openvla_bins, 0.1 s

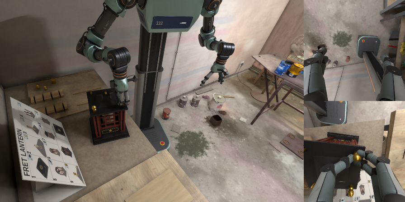R -147 5 829, -7 76 64, 52 58 -63, 0, tips 0 -8 144, 12 14 146, -12 3 144. L 389 -120 1114, -11 73 67, -93 15 -32, 126, tips 0 75 145, 12 -74 147, -12 -74 147. Base. Camera 1669, 11 -74 -67

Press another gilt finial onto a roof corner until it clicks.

128 128 128 128 128 128 0 128 125 129 128 131 129 128 130 129 128 128 128 128 128 128 255 128 128 128 128 128 128 128 128 128 128 128 128
